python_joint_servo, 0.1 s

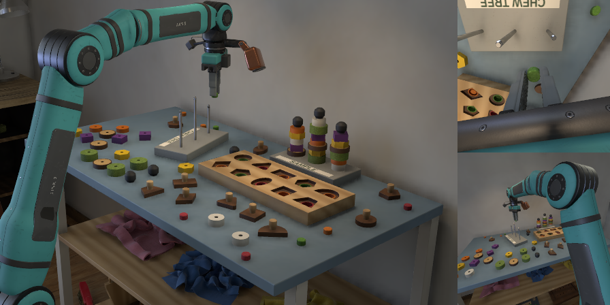R joints -36 17 75 0 88 71, 679 456 999, 0 0 -100, 57 82 0, 19. Camera 119 -1397 1512, 29 89 -34, 95 -31 1
arm.servo_j([-0.635, 0.292, 1.304, 0.003, 1.539, 1.246])
arm.gripper.move(0.019)

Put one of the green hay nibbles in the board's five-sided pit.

arm.servo_j([-0.553, 0.232, 1.397, 0.003, 1.508, 1.287])
arm.gripper.move(0.016)
